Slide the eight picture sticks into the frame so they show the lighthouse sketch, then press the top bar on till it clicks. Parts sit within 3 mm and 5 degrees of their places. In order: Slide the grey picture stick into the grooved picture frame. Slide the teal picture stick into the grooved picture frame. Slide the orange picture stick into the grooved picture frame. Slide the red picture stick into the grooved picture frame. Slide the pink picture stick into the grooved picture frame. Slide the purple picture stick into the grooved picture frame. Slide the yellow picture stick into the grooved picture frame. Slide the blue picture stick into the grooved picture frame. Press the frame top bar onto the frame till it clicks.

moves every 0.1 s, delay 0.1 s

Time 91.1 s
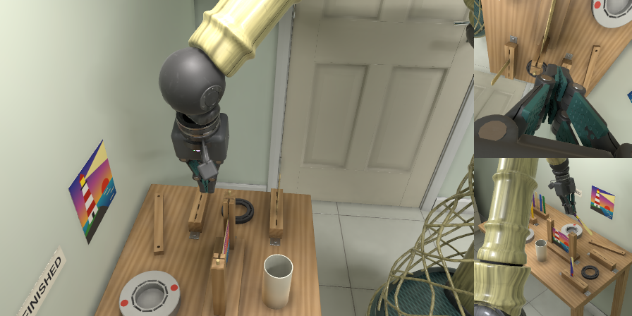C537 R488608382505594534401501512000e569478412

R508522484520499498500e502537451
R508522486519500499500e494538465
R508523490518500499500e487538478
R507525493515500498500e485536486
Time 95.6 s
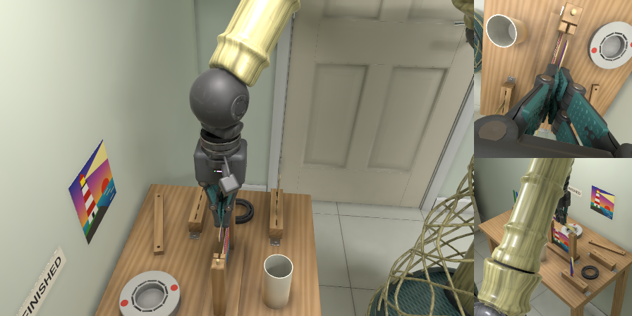C537 R495621372501600501401501511001e558481433

R501508497
hold
hold
hold
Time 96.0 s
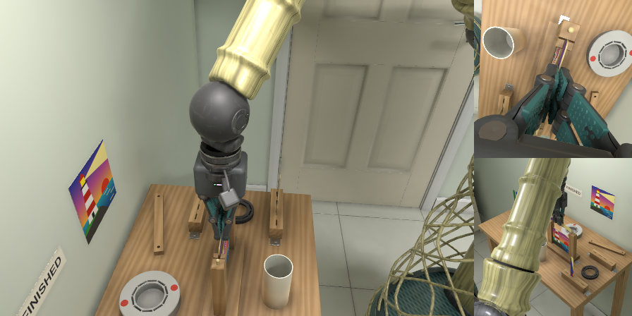C537 R495624369501600500401501511001e557483430

R500500500
hold
R500502500
R500505500
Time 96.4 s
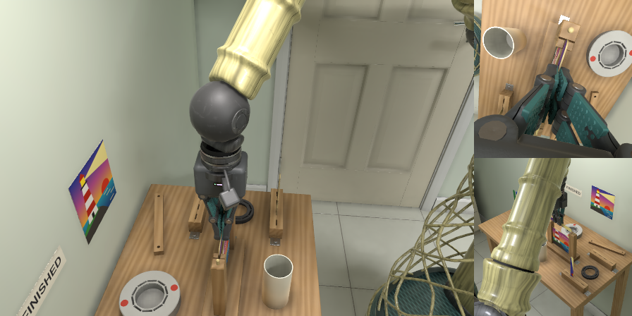C537 R495624369501600500401501511001e557483430

R500511500
R500517500
R501520500
R501519499e492511497
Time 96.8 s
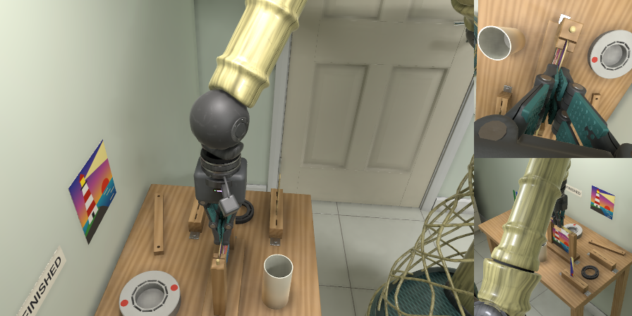C537 R495628370501600500401501512001e555485429

R500513499
R500506499
hold
hold
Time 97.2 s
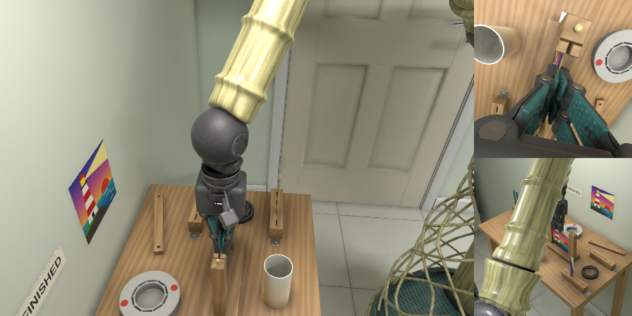C537 R495634370501600500401501512001e553488428

hold
R501499500499500500516
hold
hold
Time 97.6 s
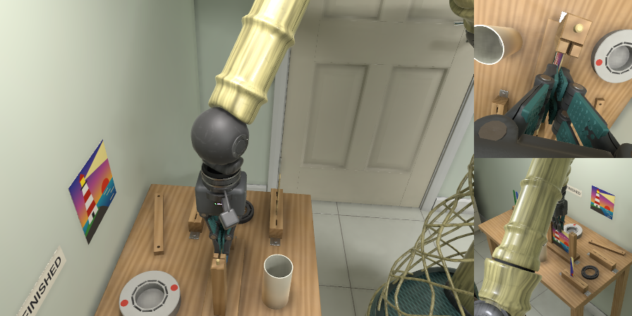C537 R495634370501600500401501512008e553488428

R500500500
R500499500
R500489500
R501477500501500500500
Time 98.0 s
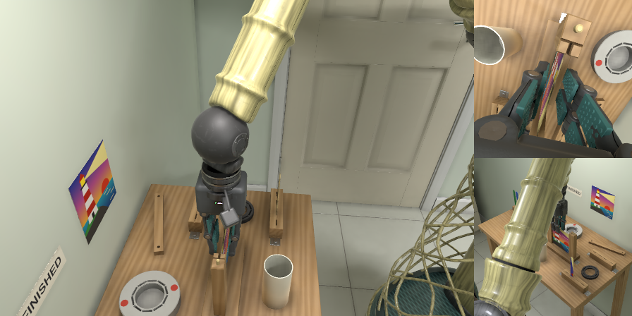C537 R495633370501600500401501512022e553488428

R503465503502500500500
R507460508504500500514e519476507
R514471520510500499500e521478497
R521488531516500498500e522483483
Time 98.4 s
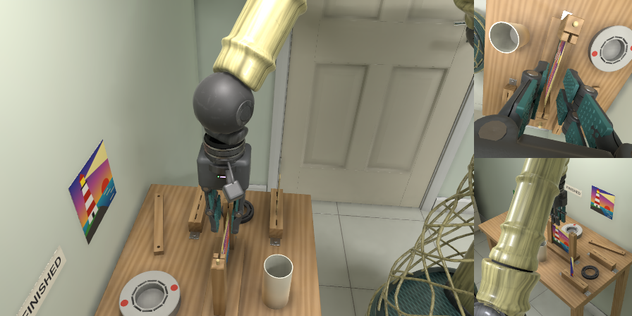C537 R497619372501600504401501512030e559480430

R524500535518500498500e521489475
R524502535519500498500e520492473
R525502537519500498500e519495472
R525502536518500498500e518497471
